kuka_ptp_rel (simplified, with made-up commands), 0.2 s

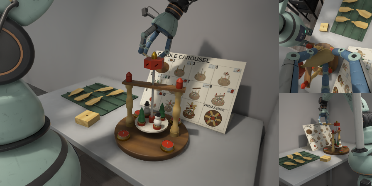R joints 19 26 89 16 89 -8, 403 -72 274, -38 39 -84, 86 -17 -48, 46, tips 0 -33 146, 25 15 146, -27 16 146. Torso joints 279. Base. Camera -150 -400 399, 77 50 -40, 55 -84 1

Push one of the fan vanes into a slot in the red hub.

PTP_REL {A1 0.18, A2 -0.17, A3 0.27, A4 -0.06, A5 -0.05, A6 -0.20}
GRIP(30.7)
